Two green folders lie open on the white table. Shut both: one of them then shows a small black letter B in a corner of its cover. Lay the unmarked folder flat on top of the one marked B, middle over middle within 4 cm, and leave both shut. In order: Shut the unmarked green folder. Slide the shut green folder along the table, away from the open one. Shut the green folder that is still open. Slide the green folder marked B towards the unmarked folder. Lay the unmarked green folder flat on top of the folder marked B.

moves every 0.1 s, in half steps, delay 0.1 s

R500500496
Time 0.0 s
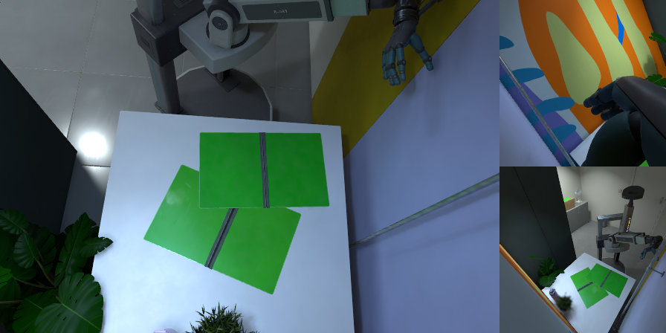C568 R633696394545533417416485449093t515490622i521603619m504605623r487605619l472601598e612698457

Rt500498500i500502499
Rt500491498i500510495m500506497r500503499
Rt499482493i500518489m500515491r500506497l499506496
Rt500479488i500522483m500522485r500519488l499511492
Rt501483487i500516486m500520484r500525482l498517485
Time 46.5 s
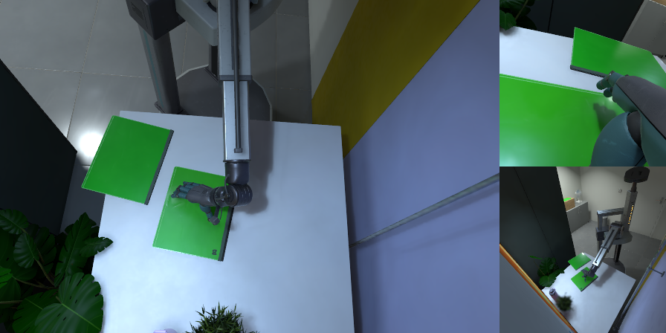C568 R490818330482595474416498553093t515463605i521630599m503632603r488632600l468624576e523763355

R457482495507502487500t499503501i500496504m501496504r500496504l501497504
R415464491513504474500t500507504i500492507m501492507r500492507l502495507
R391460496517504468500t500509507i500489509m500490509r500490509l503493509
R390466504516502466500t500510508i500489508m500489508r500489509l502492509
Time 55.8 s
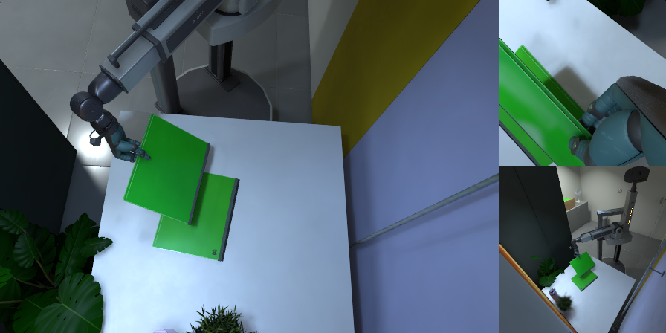C568 R458775356590539481458589485000t516542621i521555621m505553621r488550618l472554607e440728393

R588500436498498500500
R588502434
R588506434500498500500
R588508434
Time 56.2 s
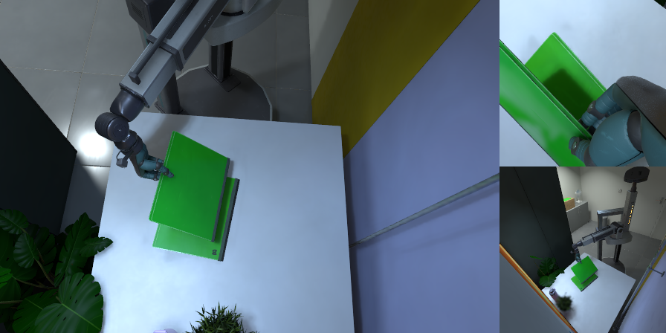C568 R474776344590539482458589484000t516542621i521555621m505553621r488550618l472554607e452728385

R584510437
R570518442
R521544468
R467570495500500500500
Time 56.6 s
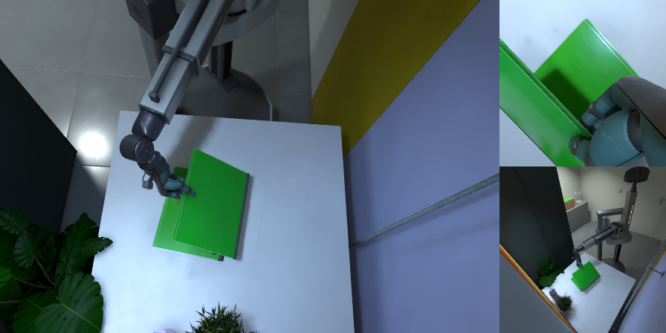C568 R490779332590539483458589484000t516542621i521555621m505553621r488551618l472554607e465730372

R439584511506502497500
R437586513514506497500
R445588510518508498500
R456586507518508500500
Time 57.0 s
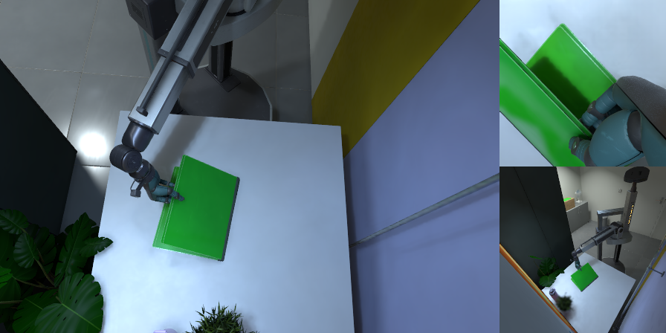C568 R477799334591538483460591492000t516542621i521555621m505553622r488551618l472554607e454748370

R470572505519508506500
R484556504518508516500
R492544503517506526500t501526485r501496498
R496534500517506530500t501526485r501495498l501498499
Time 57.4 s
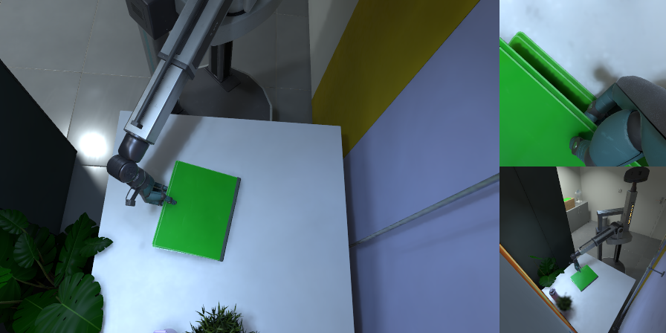C568 R472812335587546483454589504000t515542621i521556621m505553622r487553619l472556608e452756367

R498520500512504521500i499491497m500493497r501496498l502495499
Rm500495498l503494499
hold
hold
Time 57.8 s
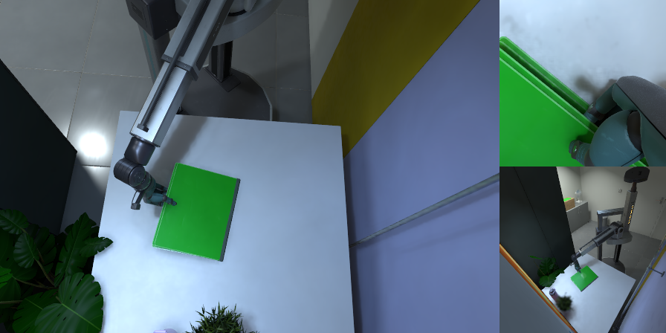C568 R471816335582555484446584509001t514539621i520556621m504552622r488553619l472562608e456757365

R502498500505500510500t501516494i500495499m500498499r500498499l501496499
R502496500505500513500t500499500i500499500m500500499r500499500l499500500
R502496500506500515500i500499500m500501500r500501500l500501500
R504494500503502514500t500501499i500499499l500502500
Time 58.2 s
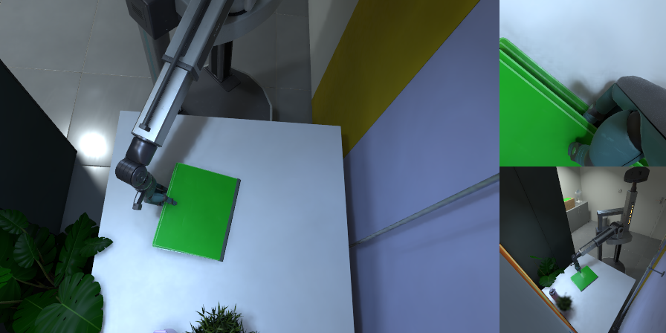C568 R471815335579559485442581510006t514535622i520559622m504553622r488553619l471562608e457756365

R502492498503502514500t500502499m500502500r500502500l500502500
R496492500504500516500t500502499i500500499m500502500r500502500
R484494502504500516500t501498499i500504499m500505500r500505500l500505500
R474494505503500514500t501494499i500512500m500511501r500510500l501506500
